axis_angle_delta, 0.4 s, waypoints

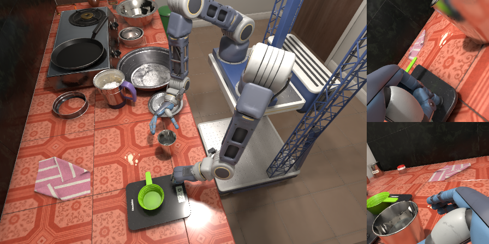R 622 233 97, -2 90 -43, 100 3 0, 81, tips 13 -9 104, 18 87 105, 3 88 105, -10 88 102. L 611 427 31, 23 -6 -97, -94 25 -24, 0, tips 18 -37 67, 14 -40 105, 6 -36 62, -8 -33 56. Camera 666 757 820, -14 -59 -79, -97 22 0

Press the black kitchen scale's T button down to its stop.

right position: -0.1 3.7 -3.1; rotation: 0.25 -0.07 -0.97 0.1; gripper: 7.3; thumb: 0.0 0.9 0.1; index: 0.0 -0.4 0.1; middle: 0.0 -0.3 0.0; ring: 0.0 -0.4 0.0
left position: 0.0 0.0 -1.4; rotation: 0.95 -0.25 0.20 0.1; thumb: 0.0 0.0 0.1; index: 0.0 0.0 0.0; middle: 0.0 0.0 0.1; ring: 0.0 0.0 0.0
